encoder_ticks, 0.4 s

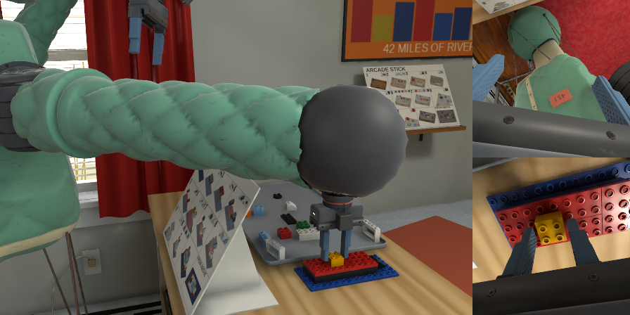R joints 95 71 -114 116 -98 71 -24, 649 -422 858, 0 0 -100, 94 -34 0, 39. L joints 142 23 -99 128 149 -65 42, 364 -91 1310, -21 -15 -97, -72 -65 26, 110. Torso joints 675. Base. Camera -42 -1020 1336, 55 79 -27, 82 -58 -2
3133,2859,747,3373,937,2859,1776,39,3666,2306,925,3499,3743,1306,2521,110,675,0,0,2048

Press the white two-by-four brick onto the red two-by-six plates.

3141,2837,766,3375,953,2880,1805,67,3665,2307,925,3499,3742,1306,2521,110,675,0,0,2048
